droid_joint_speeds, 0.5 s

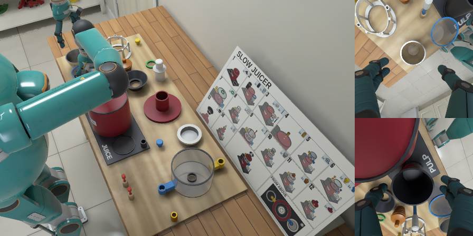R joints 98 14 -80 89 -91 82 124, 353 118 110, -1 0 -100, -86 50 1, 111, tips 0 -65 145, 12 64 147, -12 63 147. L joints 70 98 -59 129 -80 82 -86, 333 340 189, 1 0 -100, -71 -71 0, 102, tips 0 60 146, 12 -59 146, -12 -59 146. Torso joints 483. Base. Camera 217 -823 1007, 28 56 -78, 89 -45 0

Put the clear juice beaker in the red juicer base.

[0.18, 0.21, 0.21, 0.13, 0.23, 0.20, -0.03, 0.12, 0.000, 0.000, 0.000, 0.000, 0.000, 0.000, 0.000, 0.000, 0.000, 0.09, -0.58, -0.13, 0.17, -0.30, 0.08, 0.70, 0.19, 0.000, 0.000, 0.000, 0.000, 0.000, 0.000, 0.000, 0.000, 0.000, 0.001, 0.000, 0.000, 0.000]
